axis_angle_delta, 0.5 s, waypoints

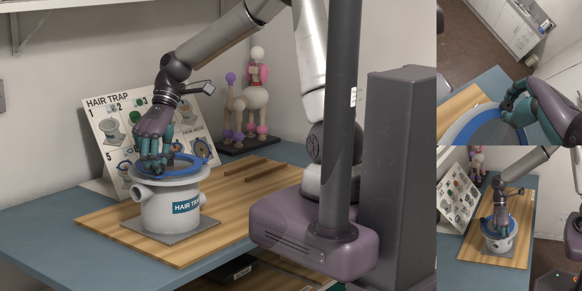R 440 156 198, 0 0 -100, -37 93 0, 22, tips 15 28 124, 23 65 124, 6 65 125, -10 41 57, -22 41 52. Base. Camera -713 1014 685, 71 -64 -29, -67 -74 0

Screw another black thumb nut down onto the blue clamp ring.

position: 0.1 0.0 0.0; rotation: 0.00 0.00 -1.00 66.8; gripper: 0.8; thumb: 0.1 1.3 -0.3; index: -0.1 -0.3 0.0; middle: 0.0 -0.4 -0.2; ring: 0.0 0.1 -0.1; little: 0.0 0.0 0.0
base: 0.0 0.0 0.0
